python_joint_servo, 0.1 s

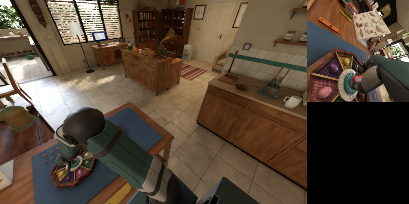R joints -26 37 110 -7 -24, 579 255 932, 18 -18 -97, 71 70 0, 7, tips 16 32 124, 15 63 125, 7 45 63. Torso joints 685. Base. Camera 2 113 1650, 57 -55 -61, -70 -72 0
arm.servo_j([-0.456, 0.652, 1.918, -0.118, -0.413])
arm.gripper.move(0.007)
arm.move_thumb(0.016, 0.032, 0.124)
arm.move_index(0.015, 0.063, 0.125)
arm.move_middle(0.007, 0.045, 0.063)
torso.move(0.685)
base.move(0.000, 0.000, 0.000)

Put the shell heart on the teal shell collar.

arm.servo_j([-0.456, 0.659, 1.917, -0.124, -0.413])
arm.gripper.move(0.000)
arm.move_thumb(0.016, 0.038, 0.123)
arm.move_index(0.016, 0.057, 0.123)
